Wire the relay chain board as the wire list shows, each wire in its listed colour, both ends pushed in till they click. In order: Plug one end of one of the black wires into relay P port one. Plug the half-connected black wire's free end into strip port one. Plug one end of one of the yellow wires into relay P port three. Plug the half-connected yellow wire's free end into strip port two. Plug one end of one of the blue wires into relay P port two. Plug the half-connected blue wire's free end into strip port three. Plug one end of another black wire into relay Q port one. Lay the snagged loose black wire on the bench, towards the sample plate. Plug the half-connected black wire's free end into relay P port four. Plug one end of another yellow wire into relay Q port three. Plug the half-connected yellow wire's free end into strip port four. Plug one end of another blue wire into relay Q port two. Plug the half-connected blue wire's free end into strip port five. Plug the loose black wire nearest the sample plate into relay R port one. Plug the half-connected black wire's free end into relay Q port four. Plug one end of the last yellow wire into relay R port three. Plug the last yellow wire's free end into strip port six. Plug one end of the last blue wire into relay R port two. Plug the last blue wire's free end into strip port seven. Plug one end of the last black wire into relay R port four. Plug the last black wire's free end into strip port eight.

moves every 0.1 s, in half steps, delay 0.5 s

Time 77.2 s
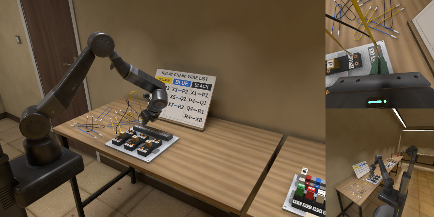C523 R462654562458578546573500568005e427536523

R497500499
hold
hold
R498498501
hold
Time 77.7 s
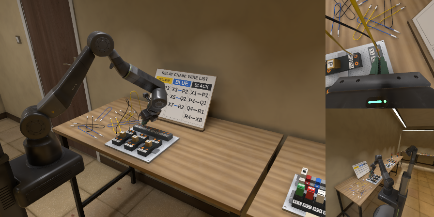C523 R462654562458578545573500568005e427536523

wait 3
R506476493
R516452483499500498500
R535428475497504495500
R553418472492506493500
R572412470489510490500
R581410475485514487511
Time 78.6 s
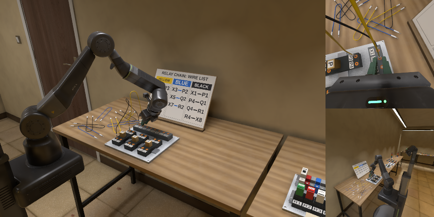C523 R462653562457578545573501568015e427536522

R562396482482516486500
R532380494480518485500
R495374509477520484500
R464382522477520484500
R431412541475520485500
